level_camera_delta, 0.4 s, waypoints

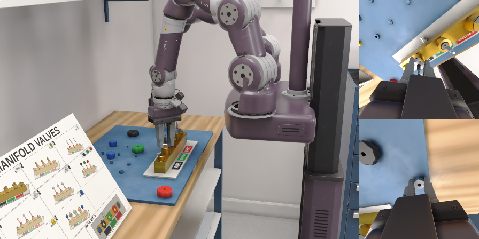R -84 560 1710, 0 100 -1, 24 0 97, 27. L -54 495 1336, 0 100 0, 88 0 47, 27. Base. Camera 590, -1 30 95, 100 2 0

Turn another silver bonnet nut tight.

R500500500500500500496 L500500499500605500494 B500500500
